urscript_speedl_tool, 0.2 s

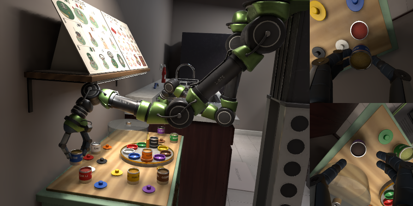R 60 366 1439, 0 100 0, 66 0 -76, 64, tips 0 -41 145, 12 40 146, -12 40 147. L -282 366 864, -1 100 0, -66 -1 -75, 38, tips 0 28 145, 12 -28 147, -12 -27 147. Base. Camera 477, 1 18 98, 100 -5 0

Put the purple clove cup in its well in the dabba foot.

speedl(in_tool([0.023, -0.020, 0.024, -0.01, 0.00, -0.05]), a=5) # right
rq_move(125) # right
set_thumb([0.000, 0.000, 0.000]) # right
set_index([0.000, 0.000, 0.000]) # right
set_middle([0.000, 0.000, 0.000]) # right
speedl(in_tool([0.037, -0.231, -0.004, 0.00, 0.00, 0.00]), a=5) # left
rq_move(207) # left
set_thumb([0.000, 0.000, 0.000]) # left
set_index([0.000, 0.000, 0.000]) # left
set_middle([0.000, 0.000, 0.000]) # left
set_base([0.000, 0.000, 0.00])
